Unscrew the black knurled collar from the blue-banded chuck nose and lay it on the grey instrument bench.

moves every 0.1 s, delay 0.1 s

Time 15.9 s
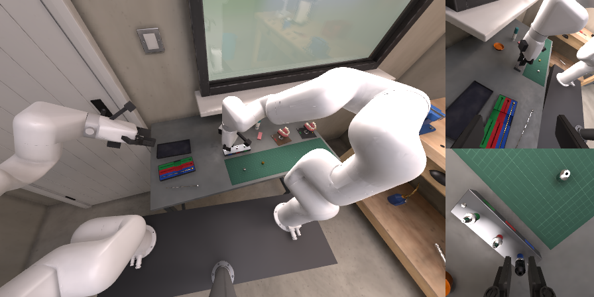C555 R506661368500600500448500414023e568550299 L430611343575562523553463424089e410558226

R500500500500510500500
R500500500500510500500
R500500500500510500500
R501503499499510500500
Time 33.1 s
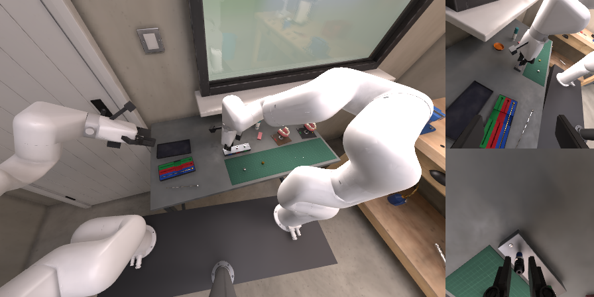C555 R506661368500600500565500576023e564549295 L430611343575562523553463424089e410558226

R499500500501559500500
R500500499500558500500
R500500500500559500500
R500500500500558500500
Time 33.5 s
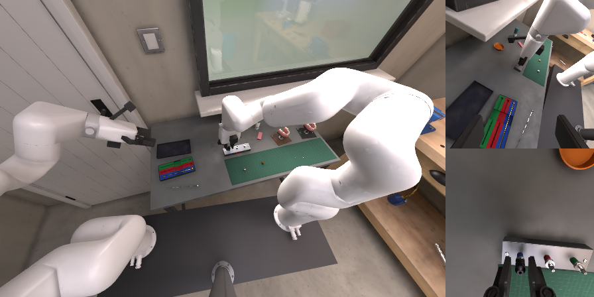C555 R506661368500600500600500506023e564549295 L430611343575562523553463424089e410558226

R500501500500559500500
R500501500500559500500
R500501500500558500500
R500500500500558500500
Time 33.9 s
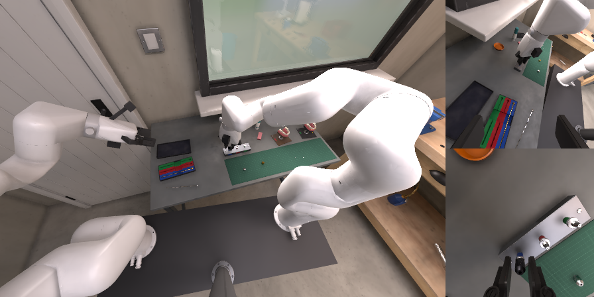C555 R506661368500600500580500440023e564549295 L430611343575562523553463424089e410558226

R500500500500559500500
R500500500500559500500
R500500500501558500500
R500500500500558500500
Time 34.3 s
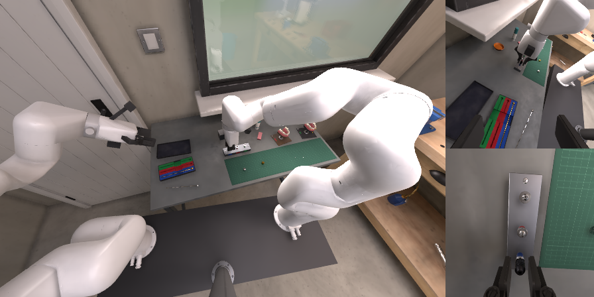C555 R506661368500600500503500400023e564549295 L430611343575562523553463424089e410558226

R500500500500559500500
R500500501500557500500
R500500500500544500500
R500500500500528500500
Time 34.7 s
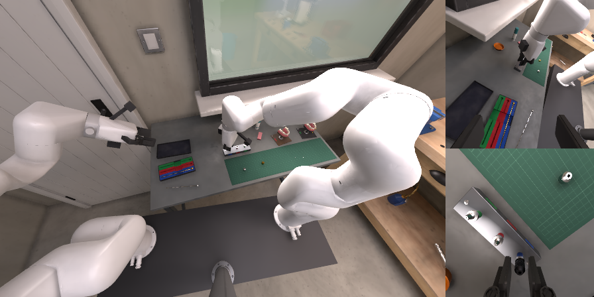C555 R506661368500600500439500420023e564549295 L430611343575562523553463424089e410558226

R500499500500518500500e492500492
R500499500500515500500e483501485
R499501500500514500500e474503480
R500503499500514500500e471505478
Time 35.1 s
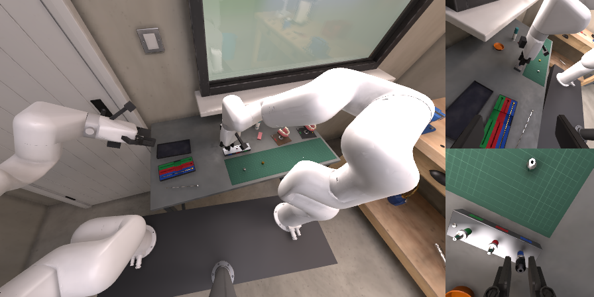C555 R506660368500600500419500441023e558550290 L430611343575562523553463424089e410558226

R501502500500514500500e471507478
R501500500500514500500e472509479
R500500500500510500500e480507485
Re490504493
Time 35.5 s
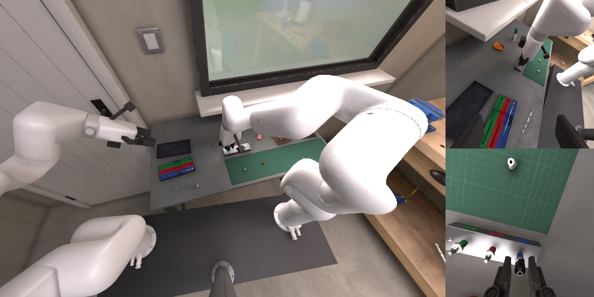C555 R506661368500600500411500455023e548553283 L430611343575562523553463424089e410558226

hold
hold
R500500500500500500477
hold
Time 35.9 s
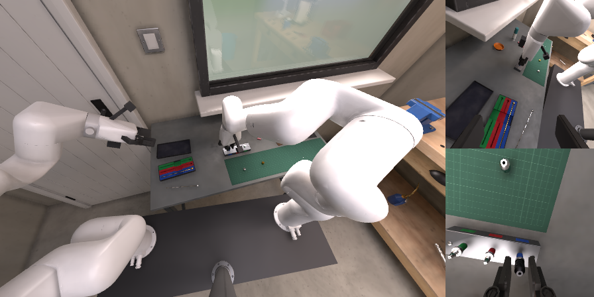C555 R506661368500600500410500457023e547553282 L430611343575562523553463424089e410558226

hold
hold
R500500500500499500500
R500500500500484500500e496502497
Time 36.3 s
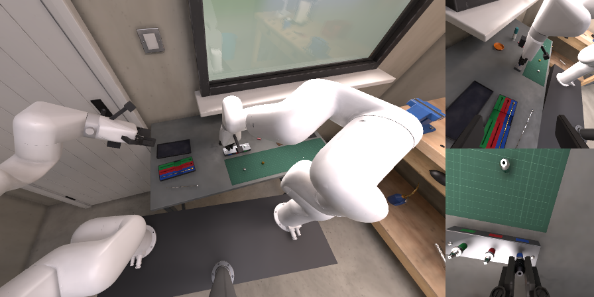C555 R506661368500600500410500457013e547553282 L430611343575562523553463424089e410558226

R500500500500463500500e497501497
R500500500500447500500e508497506
R500499500500442500500
R500499500500441500500
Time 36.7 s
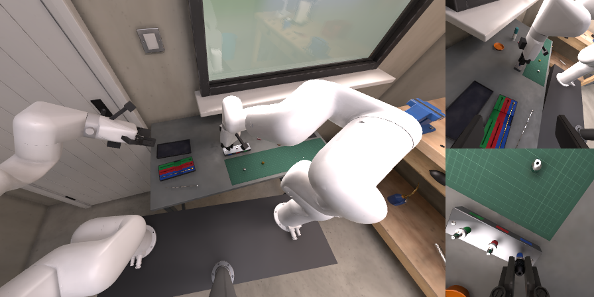C555 R506661368500600500443500418013e550552284 L430611343575562523553463424089e410558226

R500499500500441500500
R500499500499442500500
R500499500499442500500
R500499501499442500500
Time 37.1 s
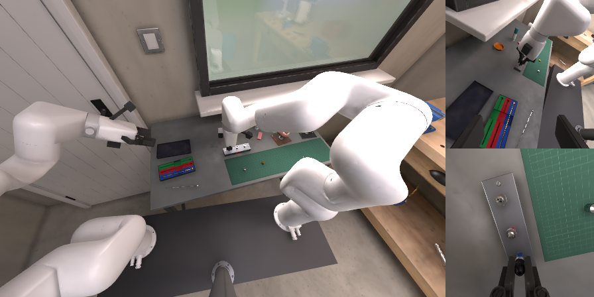C555 R506661368501600500529500404013e559550291 L430611343575562523553463424089e410558226

R500499500500441500500
R500499501500441500500
R500499500500442500500
R500499501499442500500
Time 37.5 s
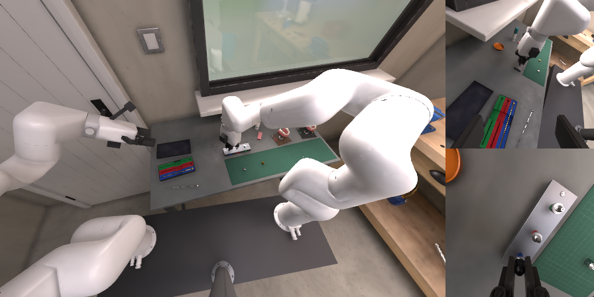C555 R506661368500600500584500446013e562550293 L430611343575562523553463424089e410558226

R500499501500440500500
R500499501500441500500
R500499501500442500500
R500499501500441500500
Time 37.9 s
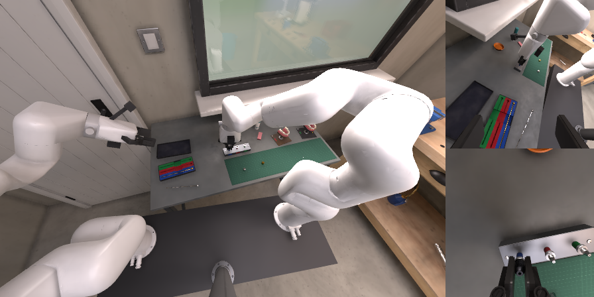C555 R506661368500600500597500523013e563549294 L430611343575562523553463424089e410558226

R500499501500442500500
R500499501500441500500
R500499501500441500500
R500499501500441500500
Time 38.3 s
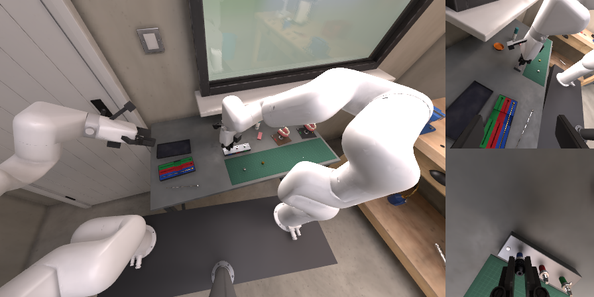C555 R506661368500600500551500586013e563549294 L430611343575562523553463424089e410558226

R500499500500441500500
R500499500500441500500
R500499500500441500500
R500499500500442500500
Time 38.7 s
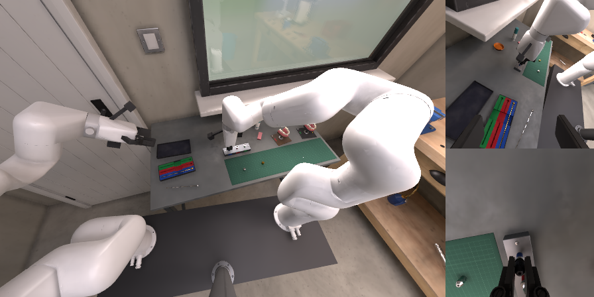C555 R506661368500600500464500593013e563549294 L430611343575562523553463424089e410558226

R500499500500441500500
R500499500500441500500
R500499500500441500500
R500499500500441500500
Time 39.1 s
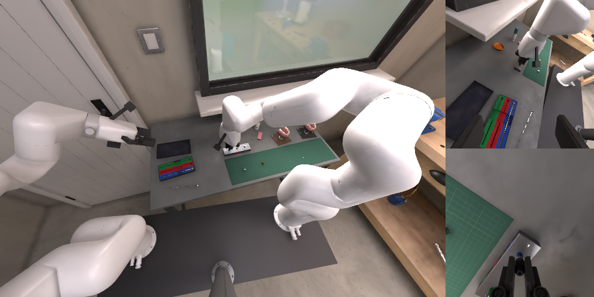C555 R506661368500600500408500540013e564549294 L430611343575562523553463424089e410558226

R500499500500441499500
R500498500500452499500
R500498500500468500500
R500498500500480500500
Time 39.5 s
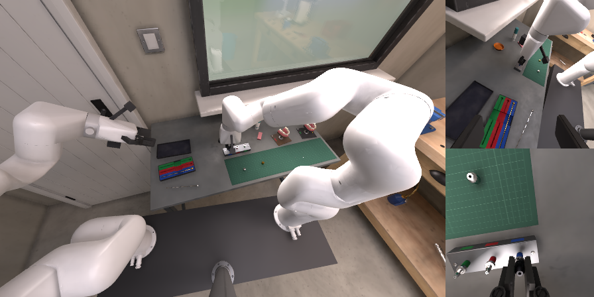C555 R506661368500600500402500479013e564549295 L430611343575562523553463424089e410558226

R500498500500484500500
R500497500500484500500
R500497500500484500500
R499497500500484500500
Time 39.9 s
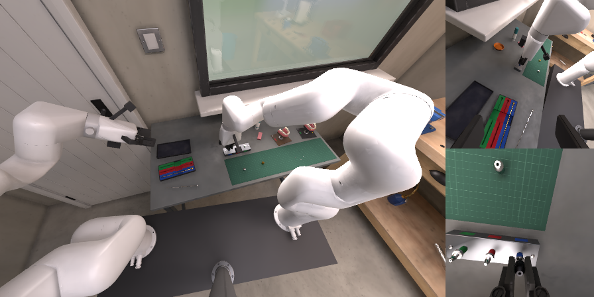C555 R506661368500600500411500455013e564549294 L430611343575562523553463424089e410558226

R499497500500487500500
hold
hold
hold
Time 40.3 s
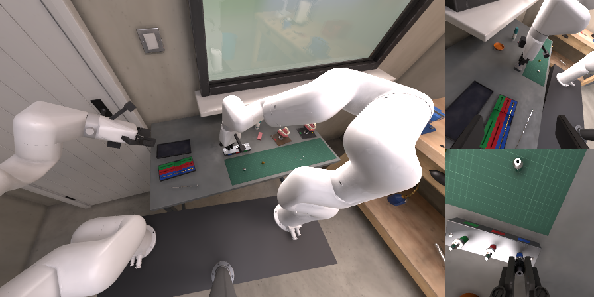C555 R506661368500600500417500445013e564549295 L430611343575562523553463424089e410558226

R499497500500500500510
hold
hold
hold
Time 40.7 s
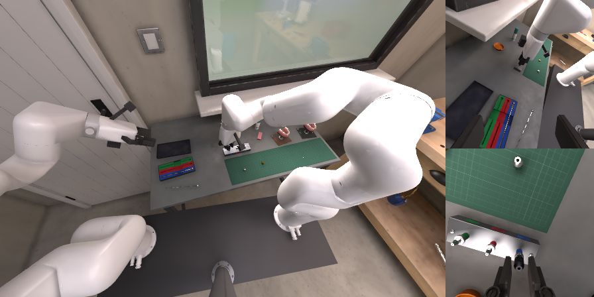C555 R506660368500600501417500445023e564549294 L430611343575562523553463424089e410558226

R502502500500512500500
R501501500500533500500
R501500500500550500500
R500500500500558500500
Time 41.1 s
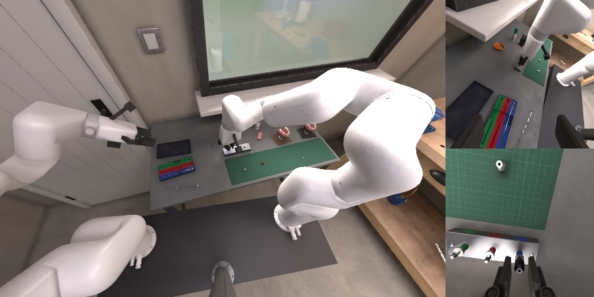C555 R506660368500600500402500479023e564549294 L430611343575562523553463424089e410558226

R500500500500559500500
R500501500500559500500
R500500500500559500500
R500500500500558500500
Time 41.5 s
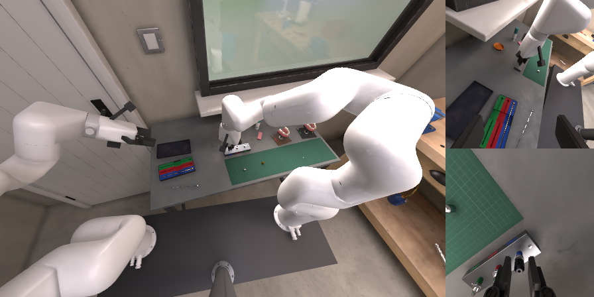C555 R506660368501600500417500556023e564549294 L430611343575562523553463424089e410558226

R500500500500558501500
R500501500500559501500
R501500500500559500500
R500500500500559500500
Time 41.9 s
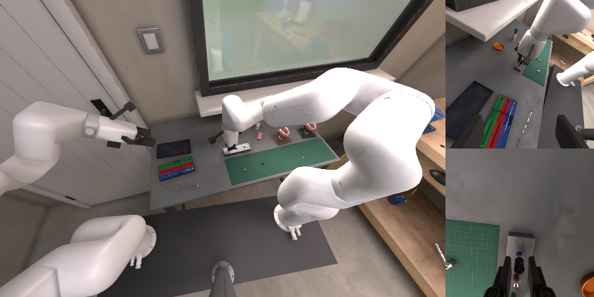C555 R506660368500600500492500600023e564549294 L430611343575562523553463424089e410558226

R500500500500559500500
R500500500500559500500
R500500500500559500500
R499500500500559500500
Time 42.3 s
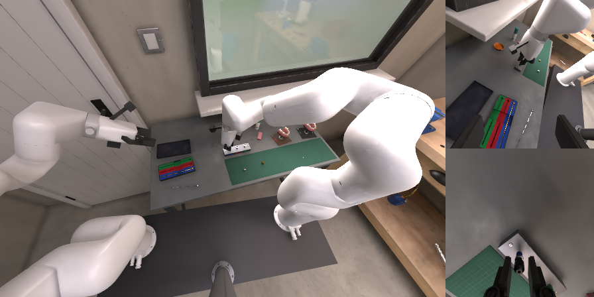C555 R506660368500600500559500581023e564549294 L430611343575562523553463424089e410558226

R500500500500558500500
R500500500500559500500
R500500500500559500500
R500501500500559500500
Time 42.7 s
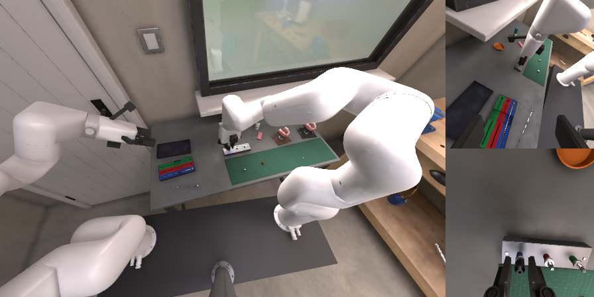C555 R506660368500600500599500514023e564549295 L430611343575562523553463424089e410558226

R500501500500558500500
R500500500500559500500
R500500500500559500500
R500500500501559500500
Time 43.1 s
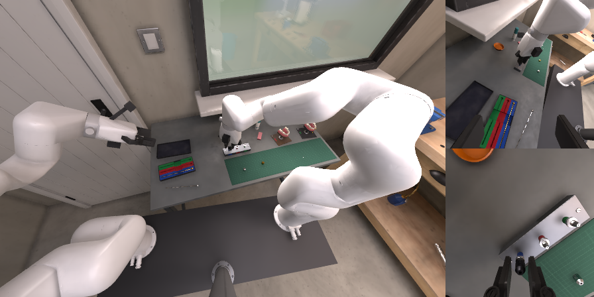C555 R506660368500600500579500439023e564549295 L430611343575562523553463424089e410558226

R500500500501559500500
R500500499500559500500
R500500500500559500500
R500500500500559500500
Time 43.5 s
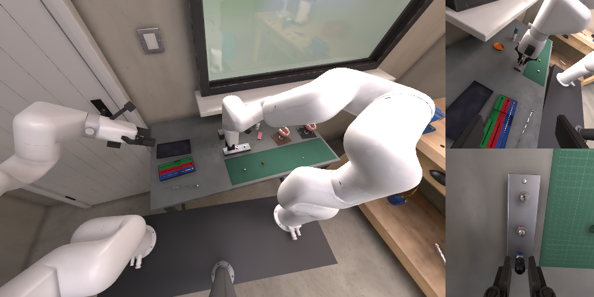C555 R506660368500600500510500400023e564549294 L430611343575562523553463424089e410558226

R499500500500558500500
R500500500500558500500
R500500501500550500500
R500500500500536501500
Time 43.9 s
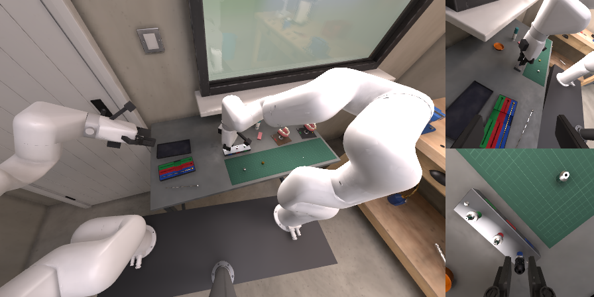C555 R506660368501600500438501421023e564549295 L430611343575562523553463424089e410558226

R499499500500523501500e493500493
R500499500500517500500e481502483
R500500500500516500500e471504478
R501502499500516499500e467507476
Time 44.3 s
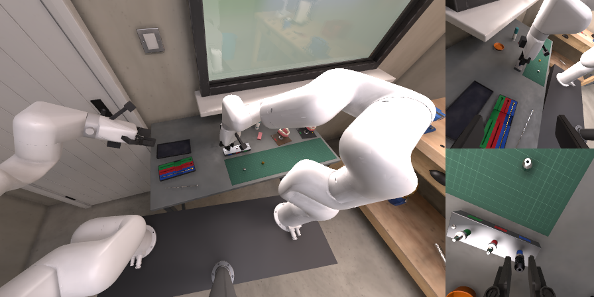C555 R506660368500600500417500444023e558550289 L430611343575562523553463424089e410558226

R501502500500517500500e466509475
R499501500500513500500e473509481
R500500500e486505490
R501500500500502500500e496502497
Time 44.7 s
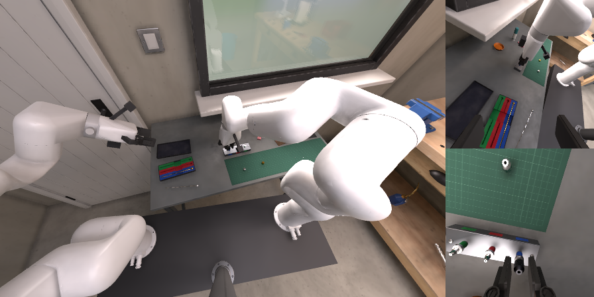C555 R506660368500600500410500457023e548553282 L430611343575562523553463424089e410558226

Re499500499
hold
R500500500500500500477
hold
